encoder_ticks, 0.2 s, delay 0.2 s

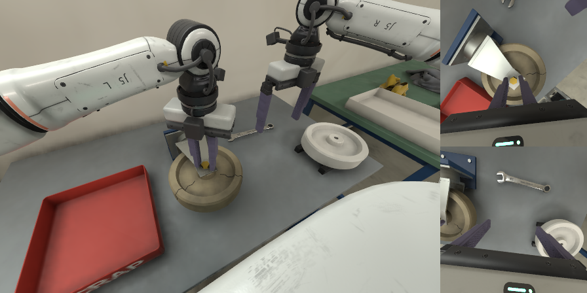R joints 129 72 -113 108 -75 100 37, 396 -376 167, 0 0 -100, -4 -100 0, 128. L joints 97 -10 -82 76 -84 98 -136, 384 -127 130, 0 0 -100, -68 -73 0, 29. Torso joints 330. Base. Head -29 46. Camera 141 -39 451, 62 -33 -71, -48 -88 0
3514,2866,761,3278,1199,3183,2473,128,3156,1935,1111,2917,1087,3163,503,29,330,0,0,2048,1724,2566

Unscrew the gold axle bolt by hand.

3514,2865,761,3278,1199,3183,2473,128,3154,1935,1115,2917,1085,3166,392,0,330,0,0,2048,1724,2566
